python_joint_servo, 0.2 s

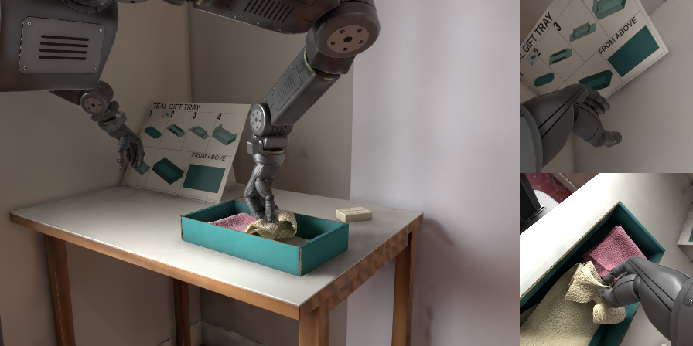R joints 80 38 -119 95 80 -50 -20, 442 -180 799, -7 -50 -86, 11 86 -50, 0, tips 15 38 102, 18 52 106, 0 47 105, -10 42 102, -23 45 92. L joints 79 62 -111 99 45 -41 65, 526 317 853, -9 0 -100, -100 -4 9, 43, tips 12 -12 105, 18 -67 105, 3 -68 105, -11 -68 102, -24 -69 92. Torso joints 768. Base. Camera -332 -656 1082, 82 53 -20, 54 -84 -1
right.servo_j([1.396, 0.660, -2.079, 1.664, 1.388, -0.867, -0.358])
right.gripper.move(0.000)
right.move_thumb(0.015, 0.038, 0.102)
right.move_index(0.018, 0.052, 0.106)
right.move_middle(0.000, 0.047, 0.105)
right.move_ring(-0.010, 0.042, 0.102)
right.move_little(-0.023, 0.045, 0.092)
left.servo_j([1.375, 1.085, -1.931, 1.729, 0.790, -0.719, 1.130])
left.gripper.move(0.043)
left.move_thumb(0.012, -0.012, 0.105)
left.move_index(0.018, -0.067, 0.105)
left.move_middle(0.003, -0.068, 0.105)
left.move_ring(-0.011, -0.068, 0.102)
left.move_little(-0.024, -0.069, 0.092)
torso.move(0.768)
base.move(0.000, 0.000, 0.000)

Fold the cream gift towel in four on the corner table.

right.servo_j([1.398, 0.680, -2.089, 1.668, 1.383, -0.876, -0.369])
right.move_thumb(0.020, 0.074, 0.075)
right.move_index(0.016, 0.023, 0.092)
right.move_middle(0.004, 0.036, 0.099)
right.move_ring(-0.010, 0.043, 0.102)
right.move_little(-0.023, 0.044, 0.092)
left.move_middle(0.003, -0.067, 0.105)
left.move_ring(-0.010, -0.068, 0.102)
left.move_little(-0.023, -0.069, 0.092)
